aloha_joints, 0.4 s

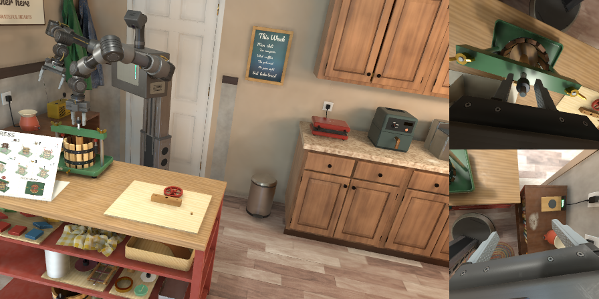R joints 119 53 -107 139 -84 -3 -46, 446 -340 387, 33 -7 -94, 61 -75 27, 110. L joints 112 6 -129 101 -51 15 -139, 508 89 272, 0 0 -100, -61 79 0, 44. Torso joints 925. Base. Camera 1378 1687 908, -75 -54 -38, -62 78 13
[1.955, 0.099, -2.247, 1.761, -0.882, 0.265, -2.433, 0.40, 2.079, 0.924, -1.859, 2.423, -1.466, -0.055, -0.810, 1.00, 0.925, 0.000, 0.000, 0.000]

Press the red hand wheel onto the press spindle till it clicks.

[1.973, 0.103, -2.237, 1.769, -0.890, 0.280, -2.427, 0.40, 2.079, 0.925, -1.859, 2.424, -1.466, -0.055, -0.810, 1.00, 0.925, 0.000, 0.000, 0.000]
